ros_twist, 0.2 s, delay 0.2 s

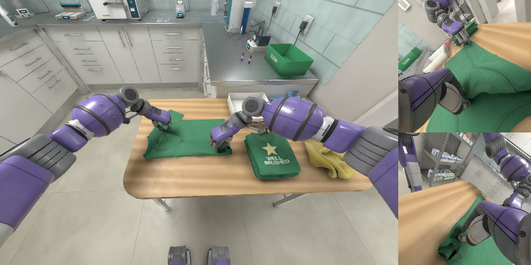R 460 -86 831, 0 2 -100, -25 97 2, 0, tips 15 37 125, 16 56 126, 7 43 75, -10 40 66. L 568 163 820, 9 0 -100, -4 100 0, 0, tips 16 -40 122, 16 -55 123, 7 -45 62, -10 -43 56. Base. Head 0 52. Camera 158 0 1318, 62 0 -78, 0 -100 0

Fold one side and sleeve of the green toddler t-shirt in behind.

right_twist: {linear: {x: 0.000, y: 0.000, z: 0.000}, angular: {x: 0.00, y: 0.00, z: 0.00}}
right_gripper: {position: 0.000}
right_thumb: {thumb_x: 0.000, thumb_y: 0.000, thumb_z: 0.000}
right_index: {index_x: 0.000, index_y: 0.000, index_z: 0.000}
right_middle: {middle_x: 0.000, middle_y: 0.000, middle_z: 0.000}
right_ring: {ring_x: 0.000, ring_y: 0.000, ring_z: 0.000}
left_twist: {linear: {x: -0.016, y: -0.004, z: -0.001}, angular: {x: 0.00, y: 0.00, z: 0.00}}
left_gripper: {position: 0.000}
left_thumb: {thumb_x: -0.001, thumb_y: 0.010, thumb_z: 0.000}
left_index: {index_x: 0.000, index_y: -0.011, index_z: 0.002}
left_middle: {middle_x: 0.000, middle_y: 0.002, middle_z: 0.012}
left_ring: {ring_x: 0.000, ring_y: 0.001, ring_z: 0.012}
cmd_vel: {linear: {x: 0.000, y: 0.000}, angular: {z: 0.00}}
head: {pan: 0.00, tilt: 0.00}
